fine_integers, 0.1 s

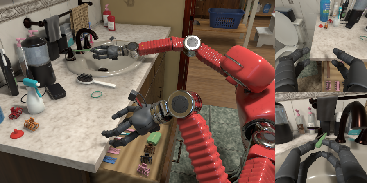R 1007 -244 893, 98 15 -10, 15 -99 -1, 6, tips 19 -13 147, 18 10 145, -18 5 145, -18 -4 145. L 629 420 937, 85 0 -53, 0 -100 0, 62, tips 18 39 147, 18 -39 147, -18 -39 147, -18 39 147. Camera 413 917 1392, 23 -82 -52, -96 -27 -1
100689,-24379,89255,-22473,-1652,-20307,614,1861,-1255,14677,1842,959,14549,-1842,501,14495,-1842,-411,14497,62861,41967,93709,-27510,25,-15160,6199,1842,3900,14670,1842,-3899,14665,-1842,-3900,14664,-1842,3890,14664

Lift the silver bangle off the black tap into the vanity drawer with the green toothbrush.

100828,-24536,89154,-22587,-2782,-20488,0,1861,2228,12382,1942,-3069,11926,-1842,-3289,11511,-1842,3467,11412,62873,42007,93715,-27511,22,-15163,6260,1842,3940,14696,1842,-3935,14667,-1842,-3935,14667,-1842,3925,14667
